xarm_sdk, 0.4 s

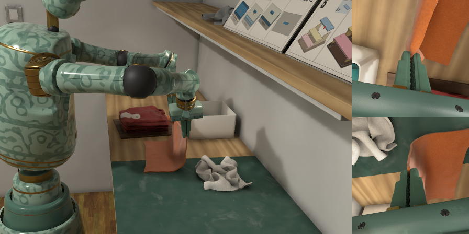R 546 -161 159, 11 21 -97, -99 0 -11, 2. L 549 88 158, 11 -20 -97, -99 0 -11, 3. Base. Camera 219 -1402 693, 21 91 -35, 98 -21 5
right.set_servo_cartesian([545.7, -160.7, 158.5, -173.6, 11.8, -88.8])
right.set_gripper_position(19)
left.set_servo_cartesian([548.6, 87.7, 157.8, -173.5, -11.7, -91.2])
left.set_gripper_position(26)
base.move(0.0, 0.0, 0.0)

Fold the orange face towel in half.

right.set_servo_cartesian([558.8, -160.8, 139.5, -172.1, 12.0, -89.0])
right.set_gripper_position(0)
left.set_servo_cartesian([561.4, 88.7, 138.2, -172.0, -11.5, -91.0])
left.set_gripper_position(0)
base.move(-0.2, -0.2, 0.0)
